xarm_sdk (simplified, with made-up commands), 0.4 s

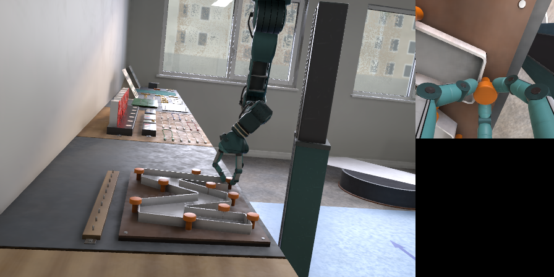R 129 127 48, -1 3 -100, -100 -6 1, 24, tips 0 -19 150, 18 10 151, -18 10 151. Base. Camera -10 1415 422, 17 -97 -19, -98 -19 11
arm.set_servo_cartesian([128.6, 127.5, 47.8, 179.6, 1.9, -86.4])
arm.set_gripper_position(136)
arm.move_thumb(0.0, -19.2, 149.8)
arm.move_index(17.7, 10.2, 150.7)
arm.move_middle(-18.0, 10.4, 151.4)
base.move(0.0, 0.0, 0.0)

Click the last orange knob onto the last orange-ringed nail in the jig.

arm.set_servo_cartesian([127.3, 128.3, 50.0, 179.5, 1.9, -86.4])
arm.set_gripper_position(190)
arm.move_thumb(0.0, 15.9, 125.5)
arm.move_index(-27.3, -11.8, 110.5)
arm.move_middle(26.6, -14.1, 108.5)
